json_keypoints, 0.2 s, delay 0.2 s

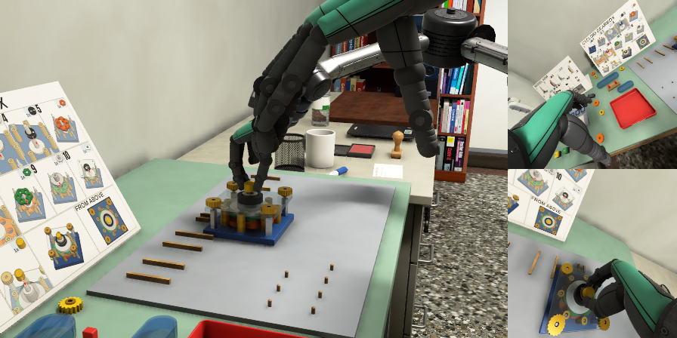R 617 -223 94, 0 2 -100, 88 -47 -1, 12, tips 16 31 124, 23 59 126, 7 57 125, -10 43 56, -22 42 51. L 423 292 307, 0 0 -100, -100 0 0, 96, tips 15 12 123, 21 -106 124, 4 -106 125, -13 -107 122, -28 -104 102. Base. Camera 401 732 408, 21 -94 -28, -98 -22 1
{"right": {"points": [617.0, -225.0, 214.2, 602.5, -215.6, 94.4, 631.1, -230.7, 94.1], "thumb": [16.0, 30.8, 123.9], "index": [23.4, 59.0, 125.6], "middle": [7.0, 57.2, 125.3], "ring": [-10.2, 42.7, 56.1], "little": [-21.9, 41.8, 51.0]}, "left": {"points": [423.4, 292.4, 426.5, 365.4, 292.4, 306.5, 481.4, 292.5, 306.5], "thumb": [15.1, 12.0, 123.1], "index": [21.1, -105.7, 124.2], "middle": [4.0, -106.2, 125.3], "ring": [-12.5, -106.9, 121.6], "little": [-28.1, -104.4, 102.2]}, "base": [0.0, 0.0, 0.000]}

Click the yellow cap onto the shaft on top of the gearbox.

{"right": {"points": [617.1, -225.1, 215.9, 600.8, -214.7, 96.1, 632.7, -231.6, 95.8], "thumb": [15.9, 28.1, 124.0], "index": [23.2, 61.7, 125.5], "middle": [6.6, 59.8, 125.6], "ring": [-10.6, 42.2, 55.9], "little": [-21.5, 41.7, 51.1]}, "left": {"points": [422.9, 292.4, 427.0, 365.0, 292.4, 306.9, 481.0, 292.4, 307.0]}}
